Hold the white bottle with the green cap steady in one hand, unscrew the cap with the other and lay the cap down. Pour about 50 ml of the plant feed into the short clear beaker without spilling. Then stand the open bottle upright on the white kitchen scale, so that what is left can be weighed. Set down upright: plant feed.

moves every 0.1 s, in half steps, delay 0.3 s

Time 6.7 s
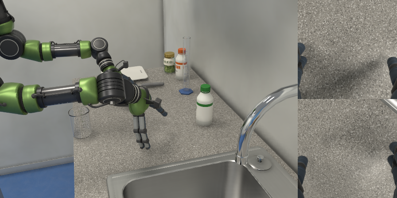C528 R497636450537593509454526415126t500425646i512574647m488574647e382584422 L472643527559580492486501401126t500575645i512426647m488426647e358584531

R498498499 L498498499
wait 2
Re502512501 Le500512500
Re500522500 Le498522499
R498496499e500532500 L498498499e496532499
Re502536501 Le496536499
Re502542501 L498496499e498542499
Re504546501 Le498546499
Re504552501 Le498552499
Re506554500 Le500556500
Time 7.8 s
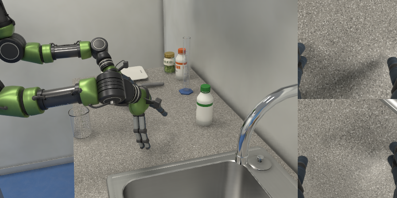C528 R497636450537593509454526415126t500425646i512574647m488574647e382588422 L473643527559580492486501401126t500575645i512426647m488426647e358588531

Re508556501 Le500558500
Re508556501 Le502558501
Re510556501 Le504556501
Re512556502 Le506556502
Re512556502 Le506556502
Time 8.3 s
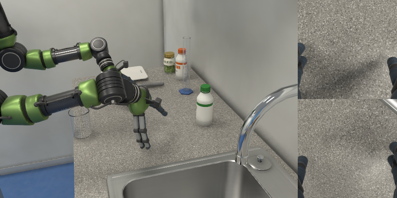C528 R497635450537593509454526415126t500425646i512574647m488574647e382598422 L472643527559580492486501401126t500575645i512426647m488426647e357598531

Re515556501 Le508556503
R497500501e515552501 L498500499e508552503
Re515546501 Le508546503
Re514538502 Le508538503
R498500499e512530502 Le508532503
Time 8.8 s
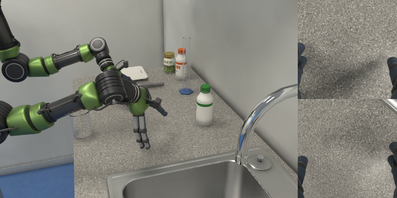C528 R497635450537593509454526415126t500425646i512574647m488574647e384609422 L472643527559580492486501401126t500575645i512426647m488426647e358609531

Re510524501
L498500499
hold
hold
hold
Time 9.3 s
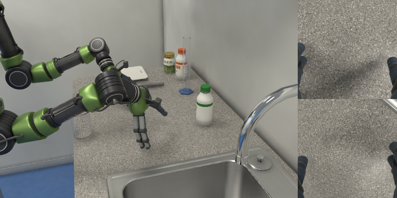C528 R497636450537593509454526415126t500425646i512574647m488574647e387616422 L472643527559580492486501401126t500575645i512426647m488426647e359616531

R502498507497498495500t500504500i500496500m500496500 L496494499509506492500t500496500i500504500m500504500
R508494515495496490500t500512500i500488500m500488500 L496488494518516483500t500488500i500512500m500512500
R514488528490492480500 L491478489538530468500t500488500i500512500m500512500
R517480537486488472500t500511499i500490499m500490499 L489468482553542454500t500489500i500511500m500511500
R520472547482486465500t500511499i500489499m500489499 L486460479568554447500t500489500i500511500m500511500
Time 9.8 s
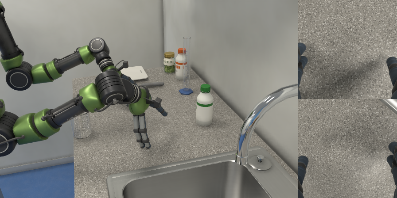C528 R497635451538592508454526415126t500428646i512571647m488571647e387617423 L472643527560579493485503401126t500573646i512429647m488429647e359617531

R518464552482484460500t500508500i500494500m500494500 L487454477576562443500t500489500i500511500m500511500
R518460554480484460500t500509501i500493501m500493501 L487452477580566444500t500489500i500511500m500511500
R518458552480484458500t500503500i500496500m500496500 L487452477583568445500t500489500i500511500m500511500
R520456553480484458500t500509500i500493500m500493500 L489450477586570450500t500489500i500511500m500511500
R523456552480484458500t500520499i500484500m500484500 L489448477587570453500t500489500i500511500m500511500
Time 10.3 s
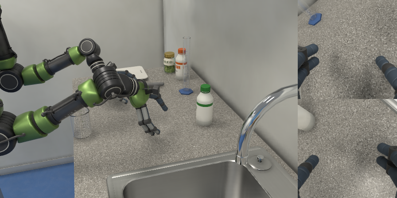C528 R501632457553585504465526410094t500444645i512555646m488555646e385617424 L471636524579561498465542416092t500555646i512446647m488446647e351618529

R525456551480482458500t500499500i500500499m500500499 L490448478590572458500t500498500i500501500m500501500
R530460548480482460500i500504500m500504500 L490448478591572461500t500492499i500506499m500506499
R536464545480482460500 L490448478592570463500t500497500i500504500m500504500
R541470543480484458500 L490448478594570466500t500495500i500505500m500505500
R548478539480484458500 L490448478594568470500t500493499i500505500m500505500
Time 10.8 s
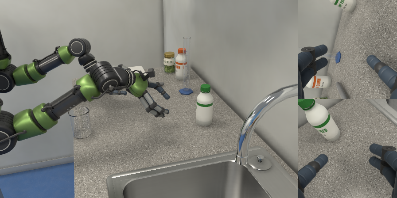C528 R507622469576565500484519403072t500456646i512545647m488545647e384617425 L470625519592534482462591482064t500541646i512460647m488460647e344618528

R554486535480484458500 L490446478597568473500t500482496i500513498m500513498
R562496529481484462500 L491446476599566476500t500501500i500501500m500501500
R566504522484486465500 L493446477602564479500t500506501
R561510514488490473500 L494444475603562481500
R550510508491492482500 L494444475604560484500
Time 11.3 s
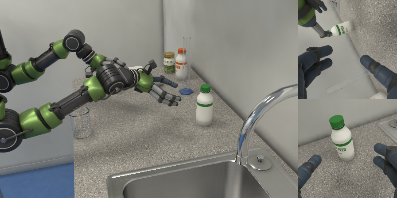C528 R516617477591541502499508400084t500449646i512550647m488550647e387617427 L468615514585534460491584553038t500526644i512471646m488471646e344618529

R530508504495496490500 L492442474606558486500t500501500
L492442474607556489500
L490442472608554492500
L490444472607550495500
L492448474598542497500
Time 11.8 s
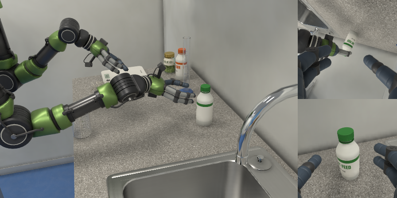C528 R527618480596528505506500400084t500449646i512550647m488550647e394615429 L467605510572555458530530591051t500535645i512466647m488466647e351618528

L492456479583534498500
L494470485559524500500
L495482490535514501500
hold
L496496499506502500500
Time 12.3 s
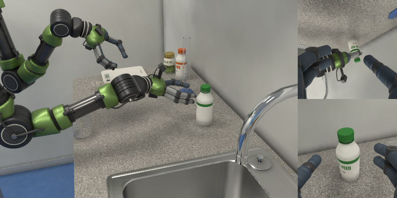C528 R527618480596527505506500400084t500449646i512550647m488550647e394615429 L466595505564575481557470576052t500535645i512466647m488466647e360617525

hold
hold
L498498499
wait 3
R496496501 L496498499
hold
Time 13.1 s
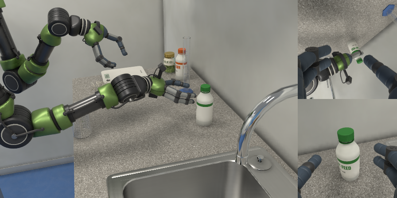C528 R527618480596528505506500400084t500449646i512550647m488550647e394615429 L465593504563577487560462570052t500535645i512466647m488466647e362617523

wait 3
R504508501t500504500i500496500m500496500 L497498501
R512520502
R525542502t500504500i500496500m500496500
R535558503
R543568504t500512499i500491499m500491499
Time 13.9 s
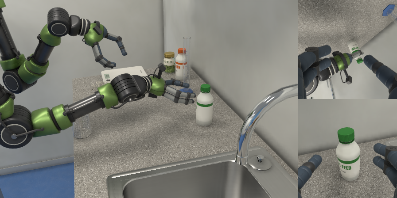C528 R527619480596527505506500400081t500450646i512548647m488548647e394615429 L465593504563577487560462570052t500535645i512466647m488466647e362617523

R546566502t500504500i500497500m500497500
R544554502t500513498i500490499m500490499
R540544501t500496500i500503500m500503500
R531530502
R525520502
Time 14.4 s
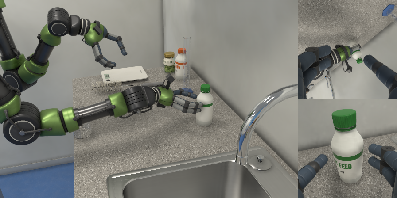C528 R535630481596527505506500400066t500459645i512542646m488542646e400614431 L465593504563577487560462570052t500535645i512466647m488466647e362617523

R515510501i500502500m500502500
hold
hold
Rt500504500i500496500m500496500
Rt500505500i500495500m500495500
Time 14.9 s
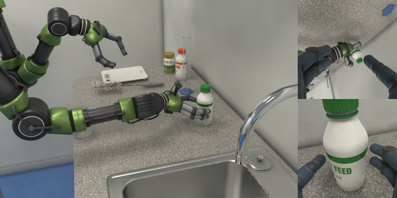C528 R541636481596527505506500400071t500456645i512544646m488544646e407611432 L465593504563577487560462570052t500535645i512466647m488466647e362617523

Rt500505500i500495500m500495500
Rt500505500i500495500m500495500
Rt500505500i500495500m500495500
Rt500505500i500495500m500495500
Rt500505500i500495500m500495500
Rt500501500i500500501m500495500
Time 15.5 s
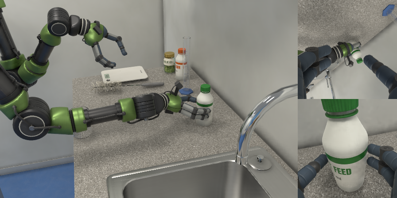C528 R541636481596527505506500400061t500461645i512539646m488539646e407611433 L465593504563577487560462570052t500535645i512466647m488466647e362617523

Rt500506499i500496499
Rt500518496i500487498m500488498
Rt500529491i500478495m500480495
Rt500530490i500476494m500476494
Rt500530490i500474493m500474493
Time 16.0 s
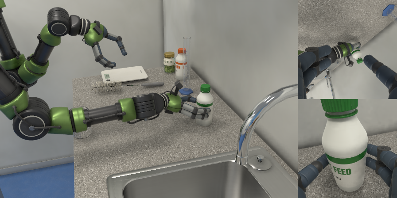C528 R541636481596527505506500400053t500464645i512535647m488534647e407611433 L465593504563577487560462570052t500535645i512466647m488466647e362617523

Rt500529490
hold
hold
R498490499 L506496489503506499500t500498500i500502500m500502500
R497478497 L514492477505512497500t500493499i500505499m500505499
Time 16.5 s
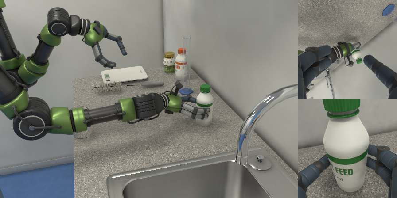C528 R541636481596528505506500400049t500468644i512534646m488534647e407611433 L465593504563577487560462570052t500535645i512466647m488466647e362617523

R494454487499498496500 L532488456509522497500t500497500i500502500m500502500
R488434473495496490500 L544484439515532494500t500500501
R480424447489494482500 L555480421519540494500t500502500
R471426421483492473500 L561478411521544492500i500499500m500499500
R464442398478490465500 L567478404521546492500t500501500
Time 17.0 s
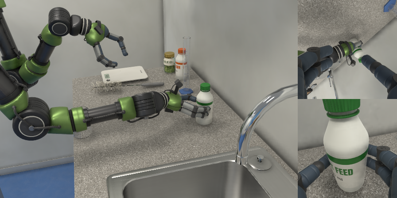C528 R541634480596527506506500400049t500468644i512534646m488534647e406611432 L467592502562577486564460566044t500531645i512469646m488469646e364616522

R458458385475488460500 L569480399522546490500
R457478376474486458500 L572484397524546491500
R455492374475486456500 L575488394525546489500
R458510379475486456500 L578494393524544491500
R459520388476488458500 L581500390524544491500
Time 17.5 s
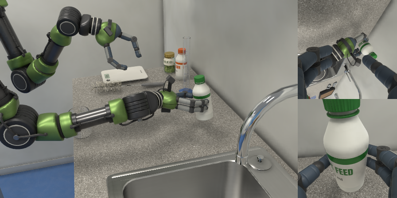C528 R536621466599511509511487401049t500468644i512534646m488534647e398615426 L480589485560577479577450539048t500533645i512468646m488468646e375613516

R468526412480490466500 L585512391525544494500
R475526437485494474500 L586524392525542494500
R486518466490496484500 L583538403524540497500
R492510485 L575548420522534499500
L559546444516526501500
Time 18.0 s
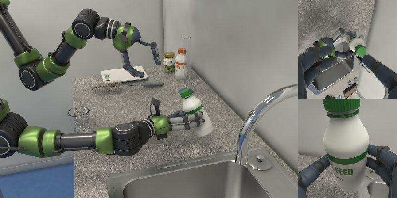C528 R528622442597486519514468406049t500468644i512534646m488534647e390617420 L496588463557578475581442505048t500533646i512468646m488468646e388607508

L539536466510516501500
L520522484
L506510496502504501500
hold
R497496501
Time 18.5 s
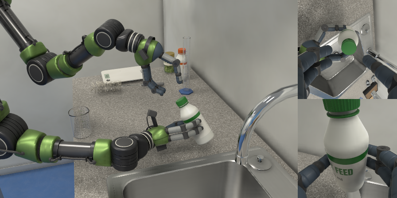C528 R527625438596481521513463408049t500468644i512534646m488534647e390616419 L510596448552581474580443480048t500533646i512468646m488468646e398599502

hold
hold
hold
hold
R497496503
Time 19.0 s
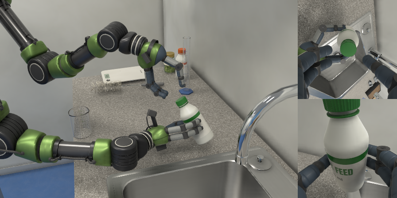C528 R527625438596481521513463408049t500468644i512534646m488534647e390616419 L511598447551582474579444477048t500533646i512468646m488468646e399598502

hold
Rt500528491
hold
R497496501
hold
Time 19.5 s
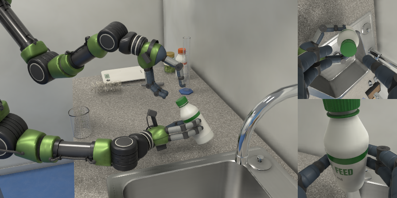C528 R527625438596481521513463408049t500468644i512534646m488534647e390616419 L511598447551582474579444478048t500533646i512468646m488468646e399598502

hold
L502504501t500497500i500502500m500502500
L508512496t500490498i500507499m500507499
L518524491499500502500t500496499i500503500m500503500
L523532487t500490498i500508499m500508499
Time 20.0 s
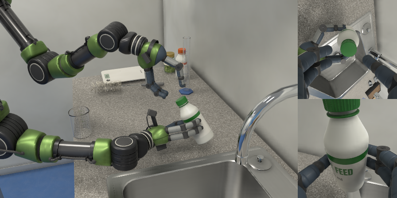C528 R527625438596481521513463408049t500468644i512534646m488534647e390616419 L511598447551582474579444478048t500533646i512468646m488468646e399598502

L523536487t500504501i500498501m500498501
L520532490499500502500
L513522492t500506501
L508514496
hold
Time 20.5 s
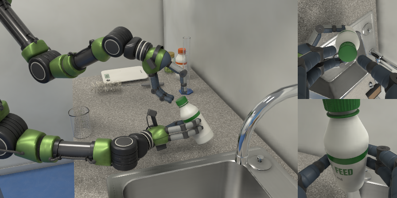C528 R527625438596481521513463408049t500468644i512534646m488534647e390616419 L515603445550583474580444478033t500525644i512474646m488474646e401597501

hold
hold
Lt500496500i500505499m500505499
Lt500495500i500506499m500506499
hold
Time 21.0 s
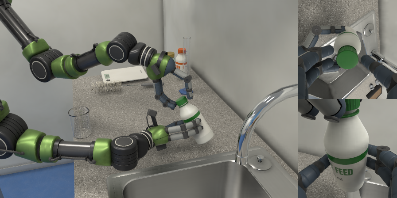C528 R527625438596481521513463408049t500468644i512534646m488534647e390616419 L517606443550583474580445478043t500531645i512471647m488471647e402596500

Lt500495500i500504500m500504500
Lt500496500i500504500m500504500
Lt500496500i500504500m500504500
Lt500501500i500504500m500504500
Lt500501500i500499500m500504500
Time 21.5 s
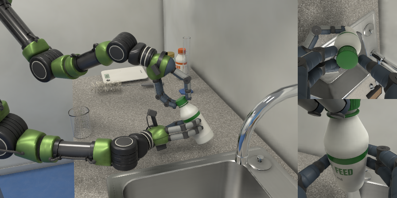C528 R527625438596481521513463408049t500468644i512534646m488534647e390616419 L517606443550583474580445478031t500525645i512477646m488477646e402596500

Lt500498500i500501500m500499500
Lt500486496i500508498m500506498
Lt500477491i500516495m500514495
Li500516494m500515494
Lt500480492i500518494m500517494
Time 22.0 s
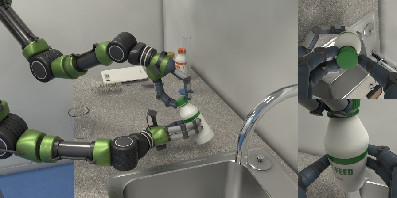C528 R527625438596481521513463408049t500468644i512534646m488534647e390616419 L517606443550583474580445478028t500524646i512478646m488479646e402596500

Lt500479491i500519493m500518493
Lt500477490i500521492m500520493
Lt500474488i500523491m500522491
hold
Li500523491m500522491
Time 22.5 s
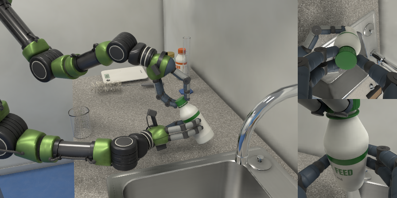C528 R527625438596481521513463408049t500468644i512534646m488533647e390616419 L517606443549583474580445478024t500521644i512479646m488480646e402596500

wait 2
L497498501497494501500
L497496501492488504500
L497496501487482506500
L497496503485478508500
L497496503485476508500
L497496503485474508500
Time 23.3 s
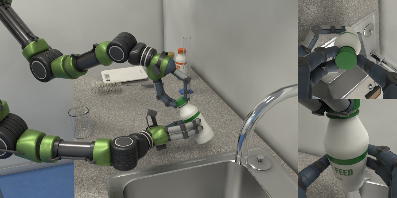C528 R527625438596481521513463408049t500468644i512534646m488533647e390616419 L517607443549583474581445480023t500520644i512479646m488480646e402596500

Rt500527492m500474492 L497498501487476506500
L497498501487476506500
L496498501487476506500
R497496501503504499500 L496496501485476506500
L495496503485474508500
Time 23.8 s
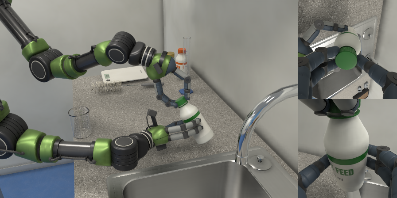C528 R527625438596481522514463408049t500468644i512534646m488534647e390616419 L517606444549583474586449498023t500520644i512480646m488480646e402595499

L497496503485474508500
L497496503482472509500
L497498503480468510500
L497498503477462511500
R497498501501504498500 L497498503477460511500
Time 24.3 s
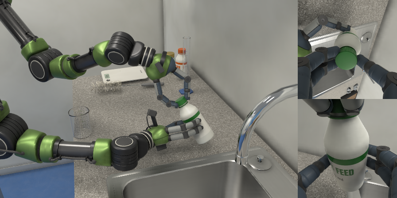C528 R527625438596481522514463408049t500468644i512534646m488534647e390616419 L517606443549583474587453515023t500521644i512480646m488480646e402594497

L497496501482470509500
R497496501501502498500
hold
hold
hold
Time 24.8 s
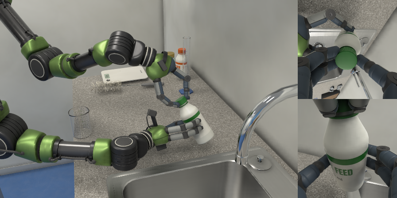C528 R527625438596480521512463408049t500468645i512534646m488533646e390617419 L517606444550583474584462540023t500521644i512480646m488480646e404592495

L495498503487478506500
L495498503474456515500
R497498501498498499500 L496498501456424525500
L496498501443402532500
L496496501433386537500
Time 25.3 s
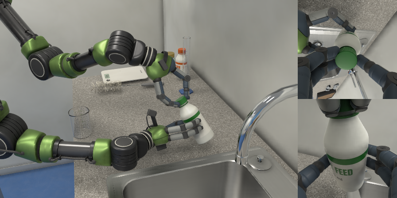C528 R527625438596480520512464408049t500468645i512534646m488533646e390617419 L517606444549583474582465545023t500521644i512480646m488480646e404591494

R497496503500500500500 L495496503431380538500
L495496503428376539500
L494496504427376541500
L495496503427376541500
L495494503427378541500
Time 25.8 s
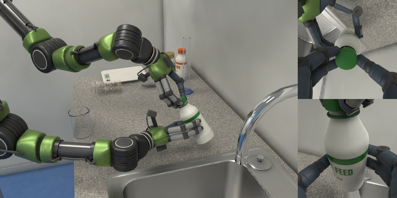C528 R527625438596480521513463408049t500468644i512534646m488533646e390616419 L517607443549583473541505591023t500521644i512480646m488481646e411581488

L495494503427378541500
L493496502427378543500
L493496502425378543500
L493496502425378543500
L495496503425378541500
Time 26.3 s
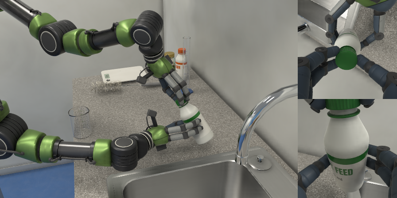C528 R527625438596480521513464408049t500468644i512534646m488533646e390616419 L517606443550582474458550576023t500521644i512480646m488481646e422566487

L495496503425378541500
L496496501425378543500
L496496501425378543500
L495496503425378543500
L493496502425378541500
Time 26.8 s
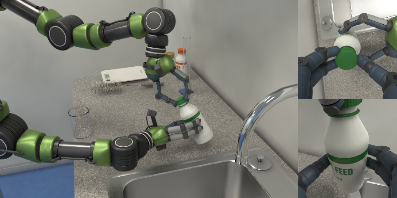C528 R527625438596480521513464408049t500468644i512534646m488533646e390617419 L517606443550582474415552500023t500521644i512480646m488481646e425565494

L493496502424378540500
L491494501424378540500
L493494502424378538500
L493492502424378538500
L493494502427382537500
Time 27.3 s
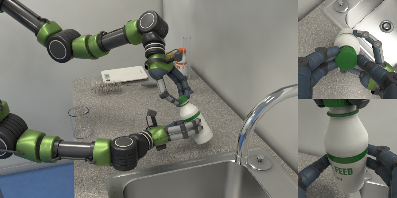C528 R527625438596480521513464408049t500468645i512534646m488533646e390617419 L517606444550583475451503413023t500521644i512480646m488481646e419580502

L493492502430386534500
L495492503438400528500
L496492501448418523500
L496494499466446514500
L496496499480470508500
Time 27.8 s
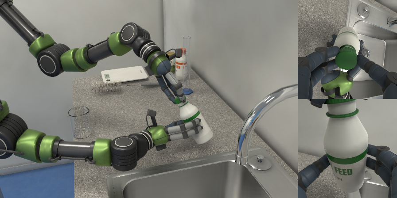C528 R527625438596480521513463408049t500468645i512534646m488533646e390617419 L516605444548584475533456417023t500521644i512480646m488481646e407593504

Lt500475489i500523490m500522491
hold
hold
hold
L492490506
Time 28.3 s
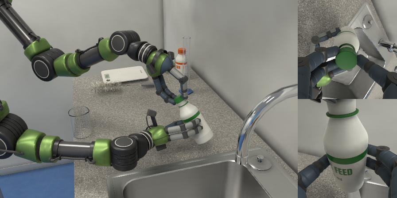C528 R527625438596480521513463408049t500468645i512534646m488533646e390617419 L516605444549583474565445448023t500521644i512480646m488481646e403596503

L485480514
L472470535501500498500
L461468561503498497500
L453478592505496497500
L450496614508494501500
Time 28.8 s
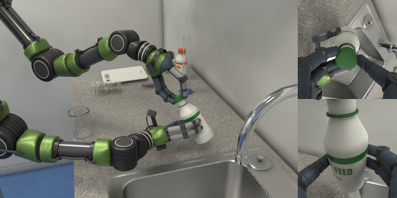C528 R527625438596480521513463408049t500468645i512534646m488533646e390617419 L516604444549583474565445448023t500521644i512480646m488481646e403596503

L452518627511494506500
L457540631515494511500
L464560629518494516500
L468576622518496523500
L473588613518498529500
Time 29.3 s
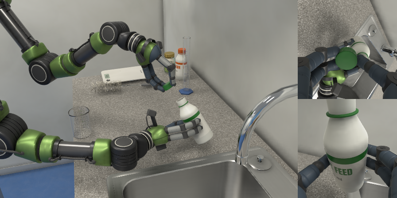C528 R527625438596480521513463408049t500468645i512534646m488533646e390617419 L508601461551583478566446448023t500521644i512480646m488481646e396603510

L477600602518498535500
L483608589518500540500
L488614576517502544500
L491616558515504545500
L494612542512504546500
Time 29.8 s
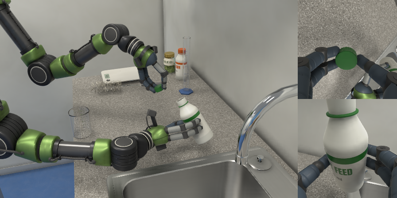C528 R527625438596480521513463408049t500468645i512534646m488533646e390616419 L502616485537592489574463444023t500521644i512480646m488481646e391607519

L496602526510504539500
L497584516507502530500
L495562509504502518500
L496540505
hold
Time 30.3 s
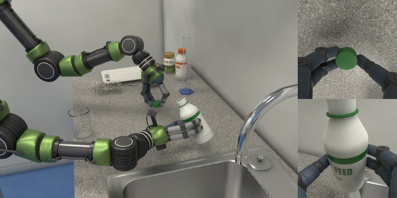C528 R527625438596480521513463408049t500468645i512534646m488533646e390617419 L500639496508600498580492440023t500521644i512480646m488481646e397604521

L497508501t500481493i500518493m500517494
Lt500493498i500506498m500506498
Lt500501500i500499500m500499500
Lt500502500i500498500m500498500
Lt500503500i500497500m500497500
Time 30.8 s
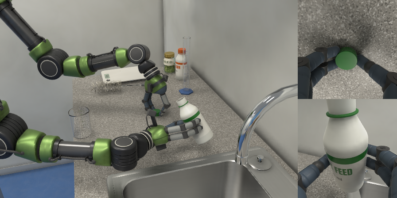C528 R527625438596480521513463408049t500468645i512534646m488533646e390617419 L499648497500600500580500440023t500521644i512480646m488481646e400602521

Lt500503500i500496500m500496500
Lt500508500i500492500m500491500
Lt500506500m500493500
hold
hold
